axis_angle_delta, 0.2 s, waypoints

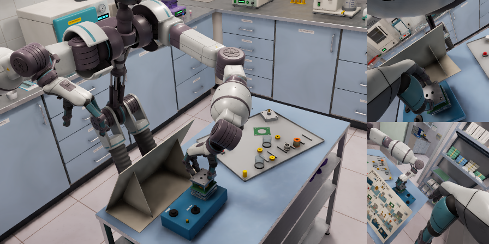R 448 -499 465, -1 1 -100, 94 35 0, 119, tips 21 -14 152, 30 130 154, 6 130 155. L 646 -187 160, -1 0 -100, 99 14 -1, 45, tips 18 -26 153, 34 -89 155, 9 -94 155. Base. Camera 1390 -997 1075, -60 60 -53, 74 67 -8

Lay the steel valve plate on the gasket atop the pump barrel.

right position: 0.0 0.0 0.0; thumb: 0.0 0.0 0.0; index: 0.0 0.0 0.0; middle: 0.0 0.0 0.0
left position: 0.0 0.0 0.0; rotation: -0.51 0.49 0.71 0.7; gripper: 3.0; thumb: 0.6 -3.4 -1.0; index: -0.2 1.6 -0.4; middle: -0.1 1.5 -0.4
base: 0.0 0.0 0.0
